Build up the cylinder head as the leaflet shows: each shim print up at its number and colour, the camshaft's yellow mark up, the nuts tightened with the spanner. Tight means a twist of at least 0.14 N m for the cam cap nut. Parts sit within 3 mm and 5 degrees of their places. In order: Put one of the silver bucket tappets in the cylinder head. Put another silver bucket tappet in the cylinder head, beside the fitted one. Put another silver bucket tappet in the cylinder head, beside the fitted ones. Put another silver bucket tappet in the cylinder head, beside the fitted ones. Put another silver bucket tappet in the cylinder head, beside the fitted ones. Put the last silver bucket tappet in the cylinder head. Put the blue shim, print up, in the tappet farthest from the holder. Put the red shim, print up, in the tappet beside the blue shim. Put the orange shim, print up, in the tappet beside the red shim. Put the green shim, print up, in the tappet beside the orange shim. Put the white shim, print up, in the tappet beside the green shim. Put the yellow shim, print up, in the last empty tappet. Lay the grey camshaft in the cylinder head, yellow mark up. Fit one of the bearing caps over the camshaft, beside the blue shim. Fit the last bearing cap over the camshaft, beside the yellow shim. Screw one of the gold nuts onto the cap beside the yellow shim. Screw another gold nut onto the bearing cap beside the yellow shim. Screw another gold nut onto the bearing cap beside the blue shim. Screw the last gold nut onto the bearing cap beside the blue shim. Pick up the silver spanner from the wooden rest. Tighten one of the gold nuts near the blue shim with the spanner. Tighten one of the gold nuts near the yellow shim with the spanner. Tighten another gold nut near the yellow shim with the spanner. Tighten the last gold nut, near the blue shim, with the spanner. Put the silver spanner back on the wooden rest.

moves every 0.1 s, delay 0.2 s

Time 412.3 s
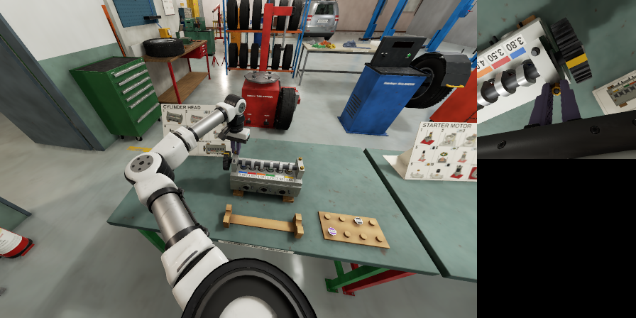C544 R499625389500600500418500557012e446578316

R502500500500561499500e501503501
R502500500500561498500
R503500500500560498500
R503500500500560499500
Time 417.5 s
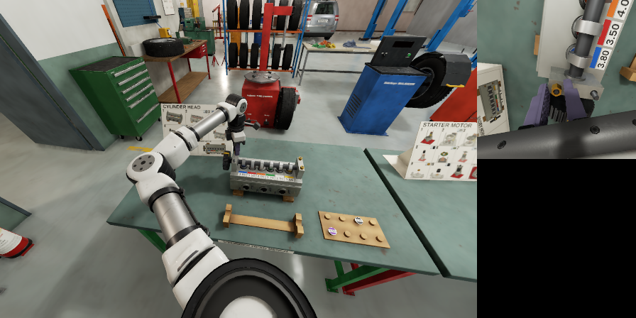C544 R500624389499600501534501406021e446578316

R500500500500493500500
R500500500500493500500
R500500500500492500500
R500500500500492500500
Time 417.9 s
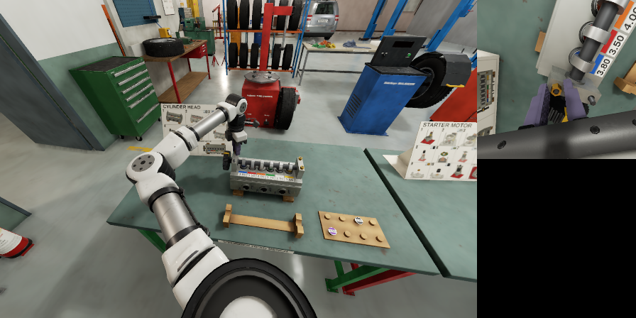C544 R500624389499600500544501410021e446578316

R500500500500492500500
R500500500500492500500
R500500500500492500500
R500500500500492500500
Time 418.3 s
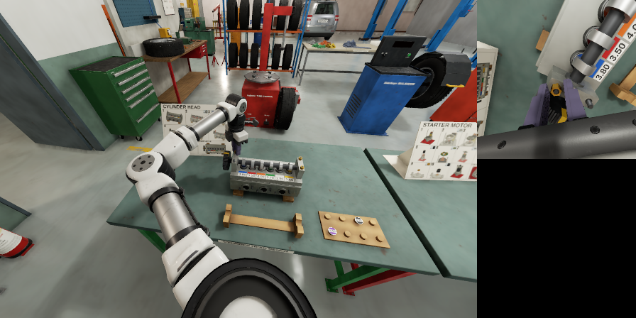C544 R500624389499600500555501417021e446578316

R502499501500493501500
R506497502501495501500
R502499501500494500500
R497502499499494500500
